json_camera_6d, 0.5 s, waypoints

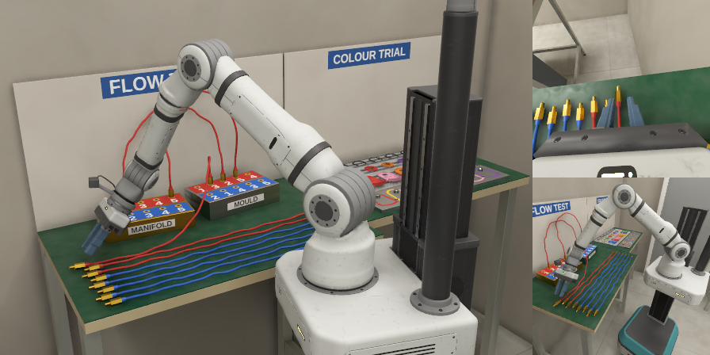R -438 173 1511, -58 81 -2, -45 -31 84, 21. Base. Camera 1532, -2 -94 -35
{"arm": {"position": [-0.438, 0.173, 1.511], "rotation": [-0.676, -0.493, -0.547, -0.455, -0.305, 0.837], "gripper": 0.021}, "base": [0.000, 0.000, 0.000]}

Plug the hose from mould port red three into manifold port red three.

{"arm": {"position": [-0.453, 0.202, 1.509], "rotation": [-0.688, -0.501, -0.525, -0.423, -0.311, 0.851], "gripper": 0.021}, "base": [0.000, 0.000, 0.000]}
